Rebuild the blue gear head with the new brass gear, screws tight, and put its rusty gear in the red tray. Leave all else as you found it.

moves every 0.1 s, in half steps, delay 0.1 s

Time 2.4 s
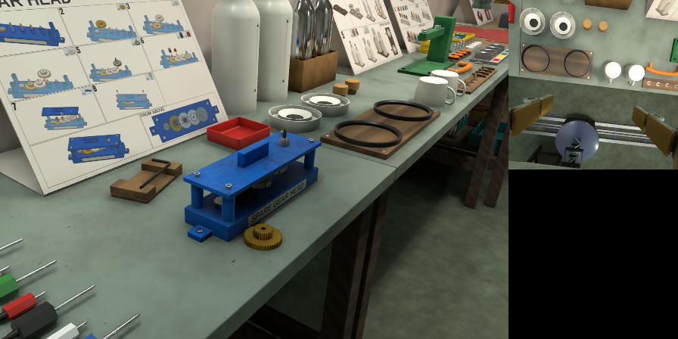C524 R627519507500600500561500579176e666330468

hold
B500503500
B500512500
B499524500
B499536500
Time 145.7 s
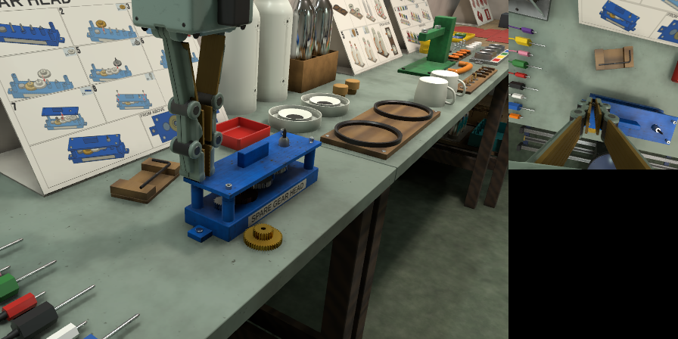C524 R484558385500600500539500592007e558383369

R498500501501420502500
R498500501501420502500
R498500501500420500500
R497502499500420500500
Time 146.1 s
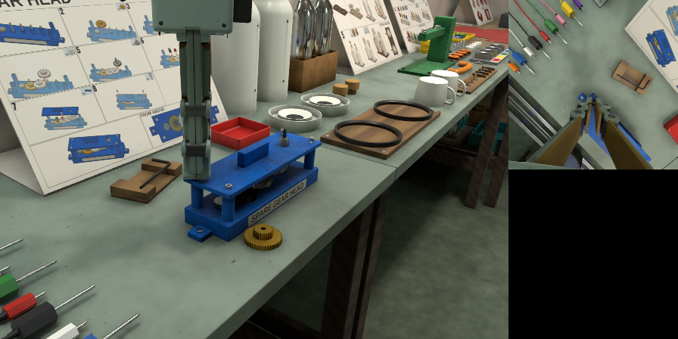C524 R484558385500600500479500598007e558383369

R498500501500422500500
R498500501501422502500
R500502500501420502500
R500500500500420500500
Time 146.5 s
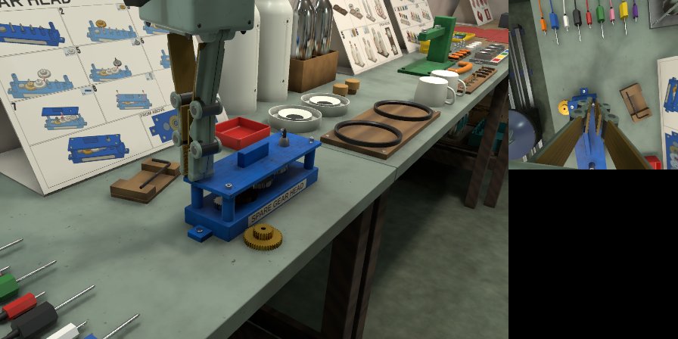C524 R484558385500600500428500569007e558383369

R500500500500420500500
R500500500500422500500
R500500500500420500500
R499502498500420500500
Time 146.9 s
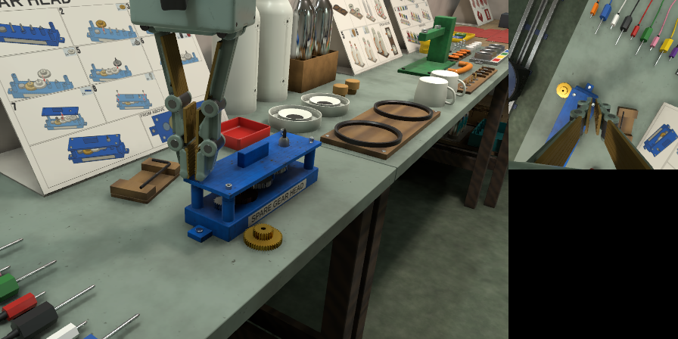C524 R484558385500600500401500515007e558383369

R500500500500422500500
R500500500500422500500
R500500500500420500500
R500500500500420500500
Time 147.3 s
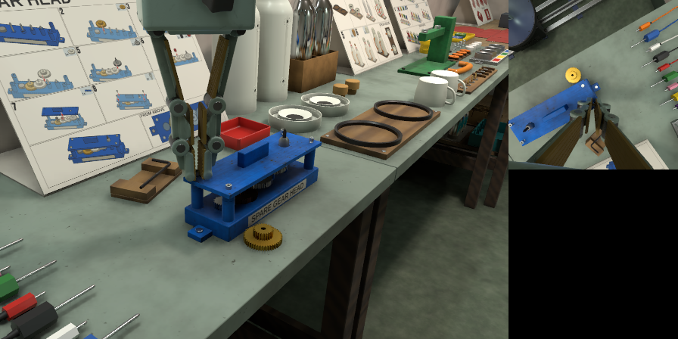C524 R484558385500600500410500457007e558383369

R500500500500420500500
R500500500500420500500
R500500500500430500507
R498500501500460500500
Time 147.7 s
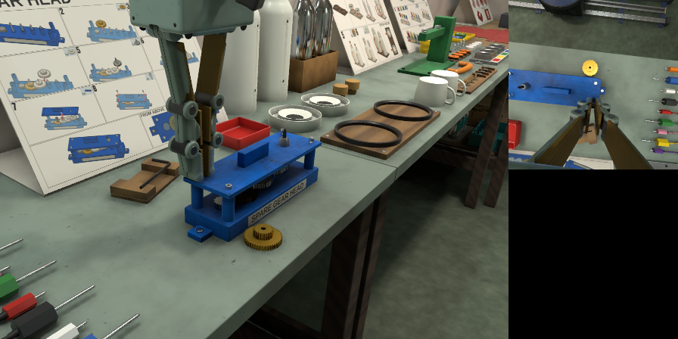C524 R484558385500600500449500414010e558383369

hold
hold
hold
hold
R500496500500520500500
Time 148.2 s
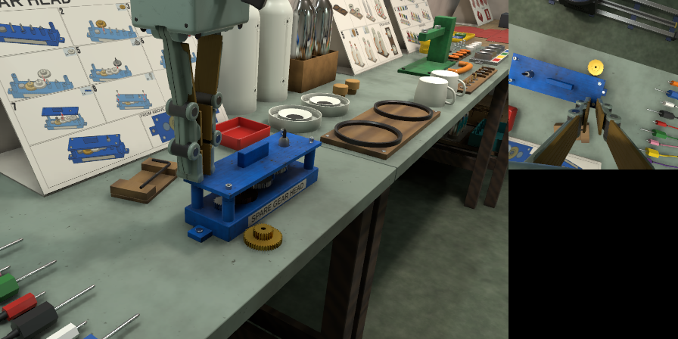C524 R484558385500600500453500412015e558383369

R500492500500542500500
R500486500500562500500
R500484500500574500500
R502486499500580500500
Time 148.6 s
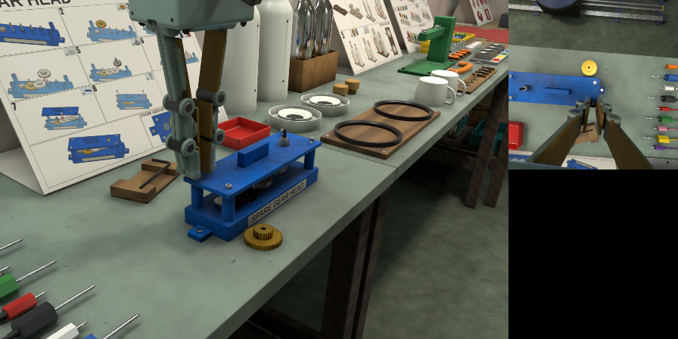C524 R484556385500600500425500434015e559382369

R503490498500582500500
R505494497500582500500
R507498495500580500500
R508502494500580500500
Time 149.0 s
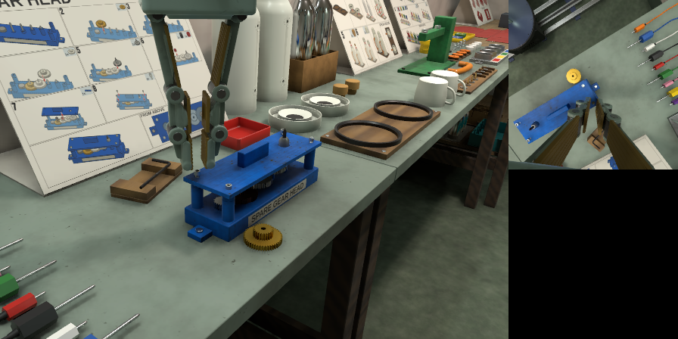C524 R485554385500600500401500489015e560380368

R508502494500582500500
R508498494500582500500
R507498495499582498500
R507500495499582498500
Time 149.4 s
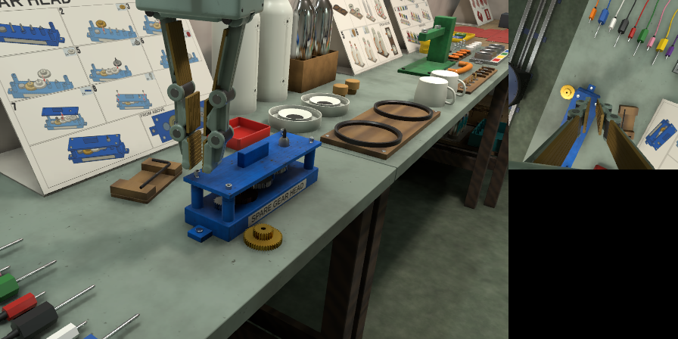C524 R486554383500600500413499549015e560379367

R507502495500580500500
R508500494500580500500
R508498494500582500500
R507500495500582500500
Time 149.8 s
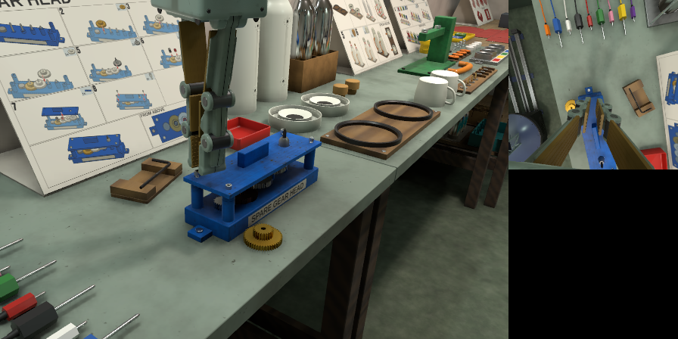C524 R488554382500600500457500590015e561378367

R505500494500580500500
R505500494500580500500
R508500494499582498500
R508500494499582498500
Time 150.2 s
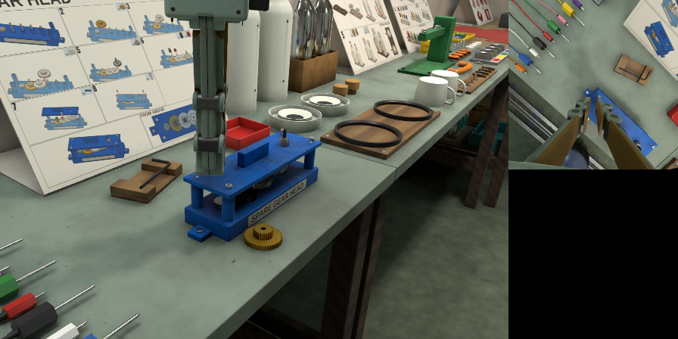C524 R489554381500600500517500599015e561377366

R507500495500582500500
R508500494500580500500
R508500494500582500500
R507502495500582500500
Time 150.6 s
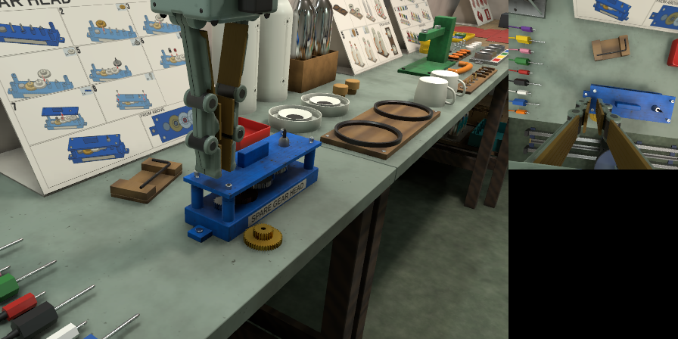C524 R491554380500600500571500570015e561376366

R505500494500580500500
R508500494500580500500
R508500494500582500500
R508500494500582500500
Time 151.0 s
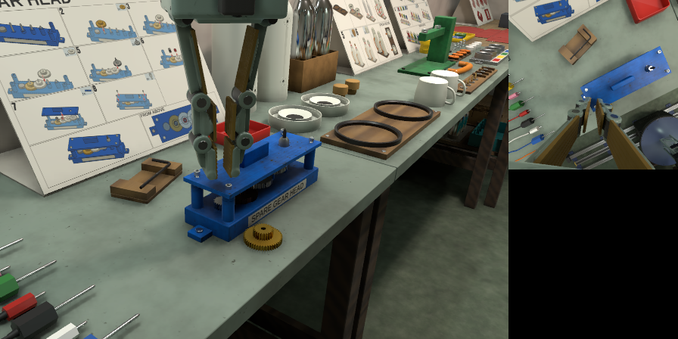C524 R493554379500600500599500516015e562375365

R505500494500582500500
R507500495498582501500
R507500495498578501500
R505502497499574498500
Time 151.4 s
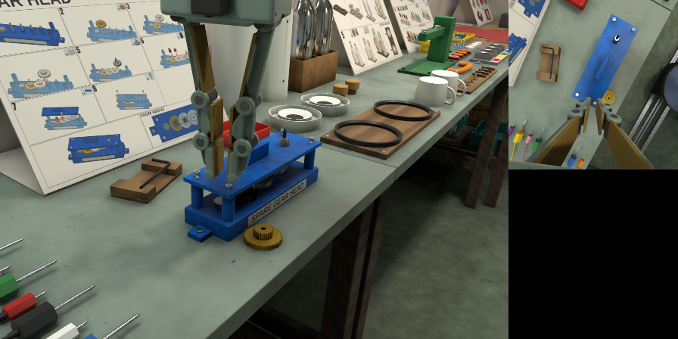C524 R494554378499600500590501455015e562374364

R501506497499570498500
R500510500500566500500
R501510502500562500500
R500508500500560500500
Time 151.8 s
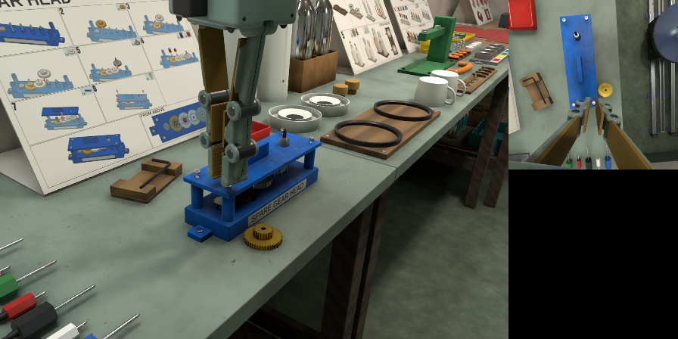C524 R494556377500600500555500417015e561375365

R500508500500550500500
R502506499500536500500
R500506500500526500500
R500506500500522500500
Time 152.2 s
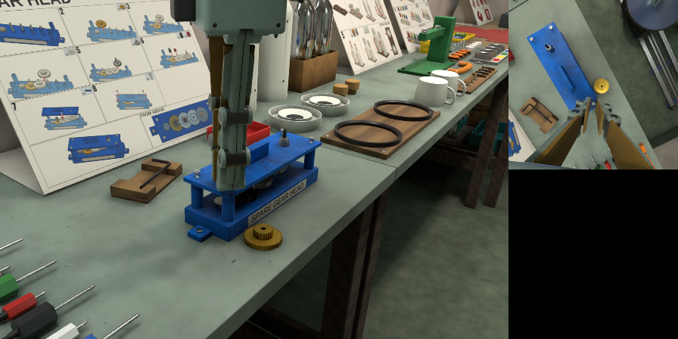C524 R494557377500600500524500403015e561376365

R500504500500518500500
R500504500500516500485
R500502500500512500500
hold
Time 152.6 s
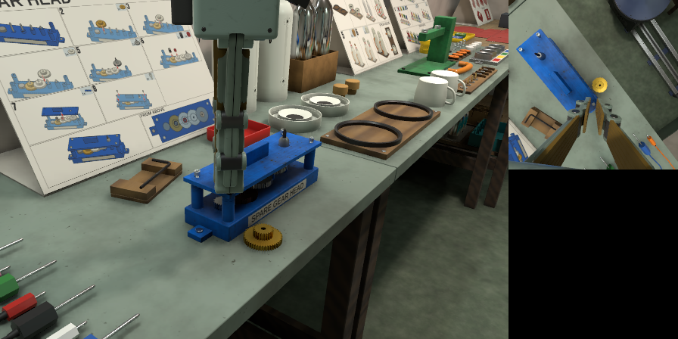C524 R495558377500600500510500401009e561377365

hold
hold
hold
R498500501501466502500
R498500501501434502500
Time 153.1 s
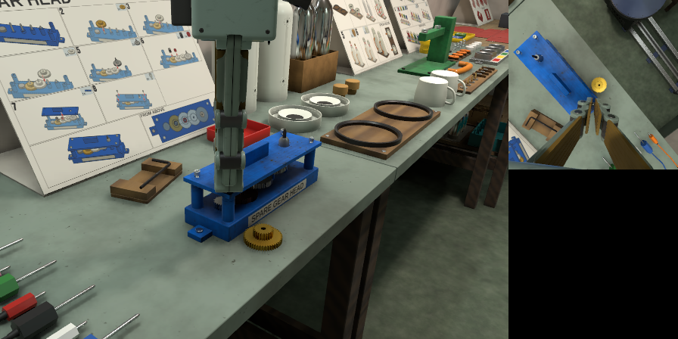C524 R495558377500600500512500401007e561377365

R500500500500420500500
R500500500500420500500
R501500502500420500500
R499500503503418501500
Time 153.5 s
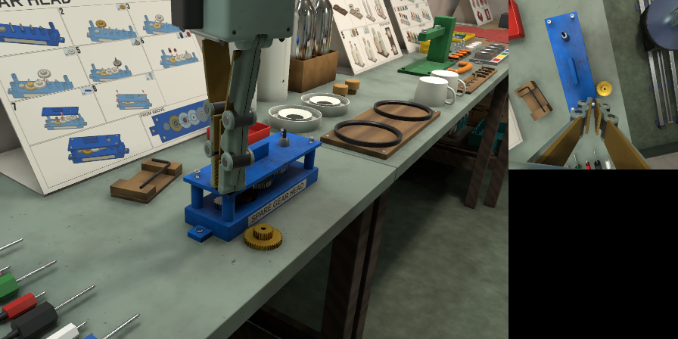C524 R494558377500600499565500424006e561377365

R499500503502418499500
R499500503500420500500
R499500503500420500500
R499500503503420501500
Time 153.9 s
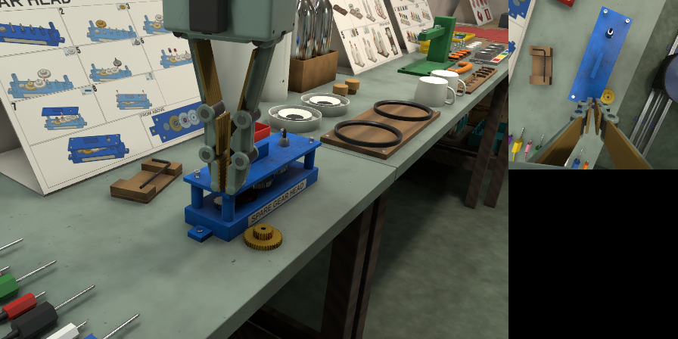C524 R495558377500600499597500475006e561377365

R499500503503418501500
R499500503500418500500
R497500502498420501500
R497500502503420501500
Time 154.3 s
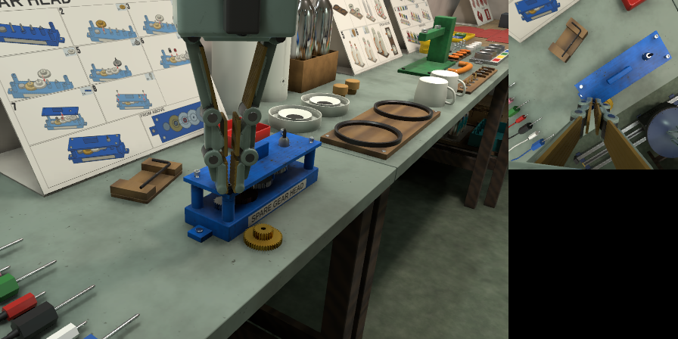C524 R495558377500600498594501535006e561377365

R498500504503418501500
R497500502501418502500
R497500502499418503500
R497500502501418502500
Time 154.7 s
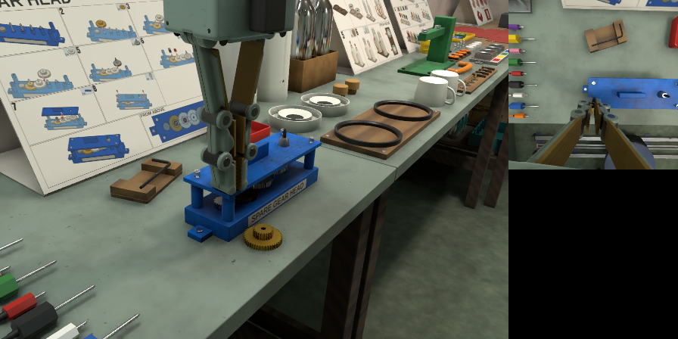C524 R495558377500600499557501582006e561377365

R497500502503420501500
R497500502503420501500
R497500502501418502500
R496500501500418500500
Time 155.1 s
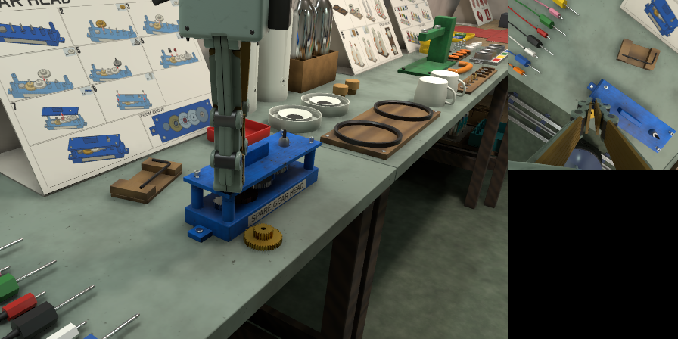C524 R495558377500600500501500600006e561377365

R496500501500420500500
R497500499501420502500
R497502499499418503500
R497502499499418503500
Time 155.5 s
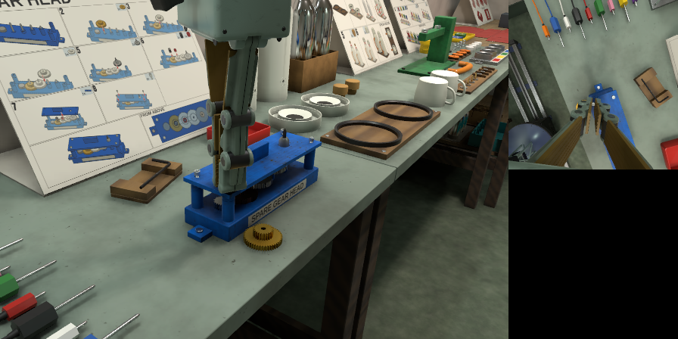C524 R495558377500600500444500583006e561377365

R497502499500420500500
R497502499501420502500
R497502499501418502500
R497502499498418501500
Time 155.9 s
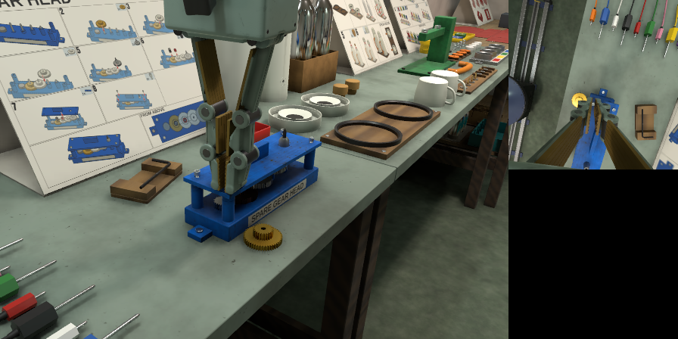C524 R495558377500600500407500536006e561377365

R497502499500420500500
R497502499500420500500
R499502498501418502500
R499502498498418501500
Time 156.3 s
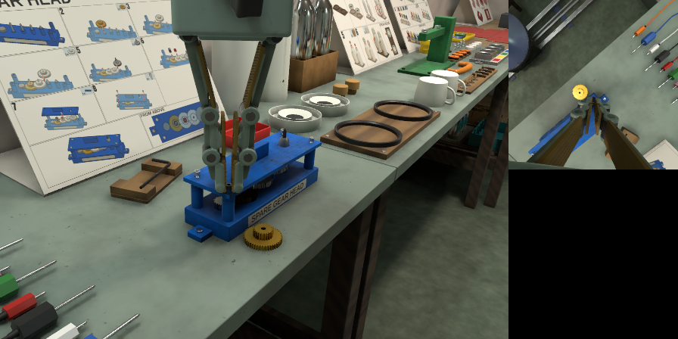C524 R495558377501600500403501476006e561377365

R499502498500420500500
R500502500500420500500
R500502500501420502500
R500502500498430501510
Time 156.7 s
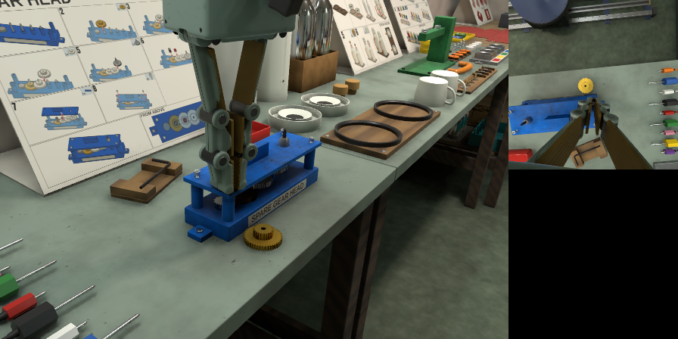C524 R494558377500600500434500425006e561377364

R500502500500460500508
R500502500
hold
hold
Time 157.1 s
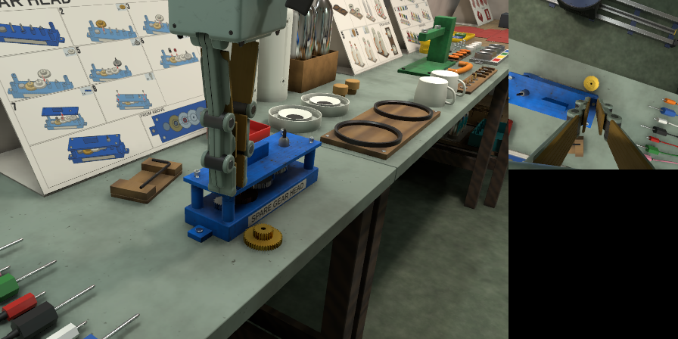C524 R494558377500600500456500410015e561377365

R500500500
hold
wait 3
R500500500500534500500
R500500500500566500500
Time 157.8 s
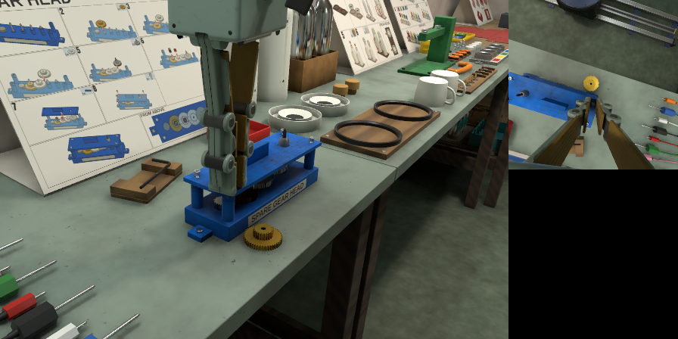C524 R494558377500600500447500415014e561377365

R500500500500580500500
R500500500500580500500
R500500500500580500500
R500500500500580500500
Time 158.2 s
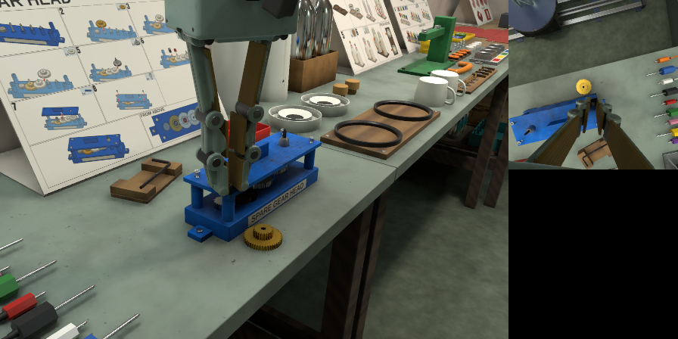C524 R494558377500600500408500461014e561377365

R500500500500580500500
R500500500500580500500
R500500500500580500500
R500500500500580500500
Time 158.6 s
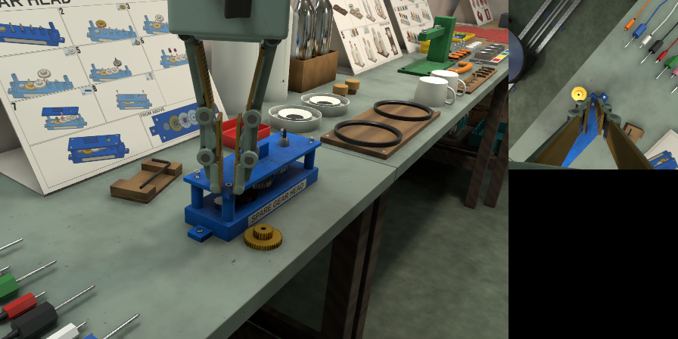C524 R494558377500600500402500521014e561377365

R500500500500578500500
R500500500500578500500
R500500500500580500500
R500500500500580500500
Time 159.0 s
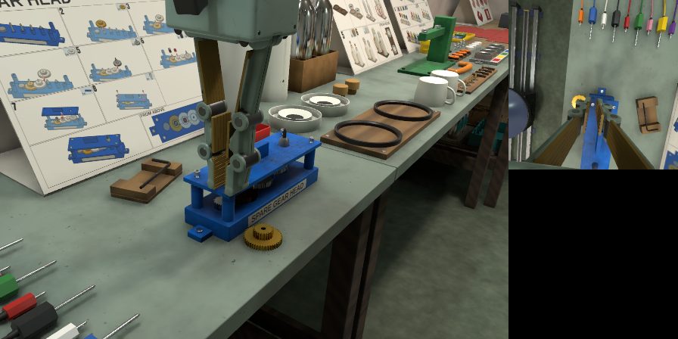C524 R494558377500600500431500572014e561377365

R500500500500580500500
R500500500500580500500
R500500500500578500500
R500500500500580500500
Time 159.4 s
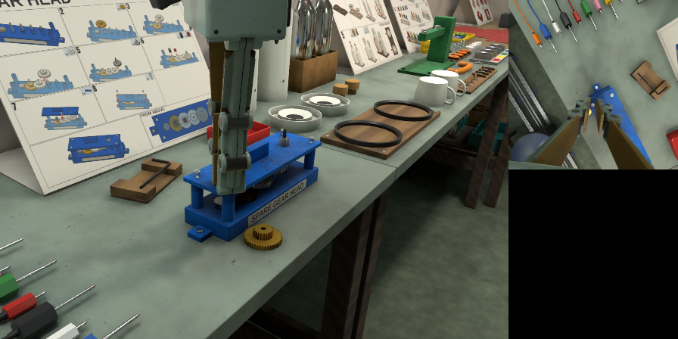C524 R494558377500600500484500599014e561377365

R500500500500580500500
R500500500500580500500
R500500500500580500500
R500500500500580500500
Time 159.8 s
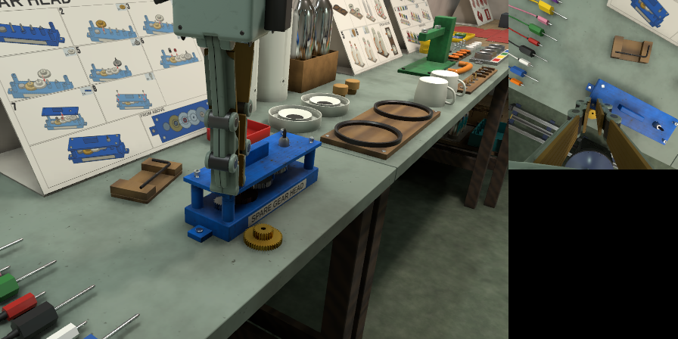C524 R494558377500600500544500590014e561377364

R500500500500578500500
R500500500500580500500
R500500500500580500500
R500500500500580500500
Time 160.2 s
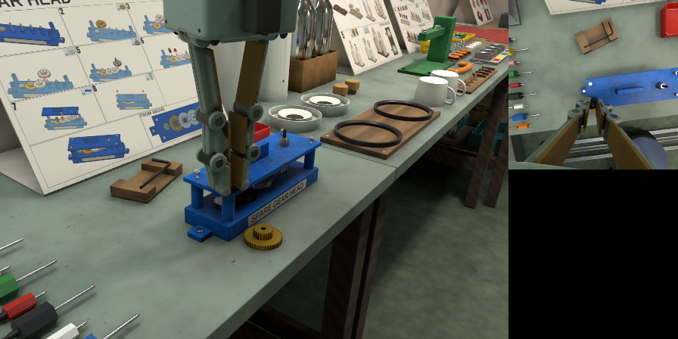C524 R495558377500600500587500549014e561377364

R500500500500578500500
R500500500500580500500
R500500500500580500500
R500500500500578500500
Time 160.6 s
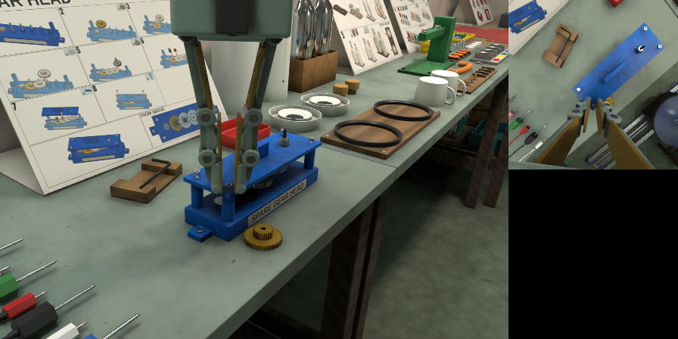C524 R495558377500600500600500491014e561377365

R500500500500578500500
R500500500500580500500
R499500498501580502500
R499500498501580502500
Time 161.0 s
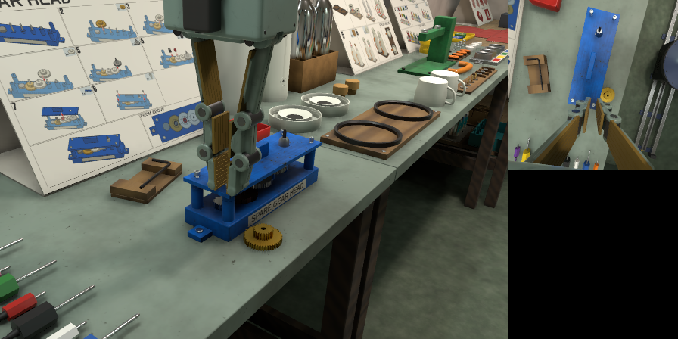C524 R494558377500600500577500436014e561377365

R500500500500580500500
R501500502500580500500
R500500500500578500500
R499500498500568500500
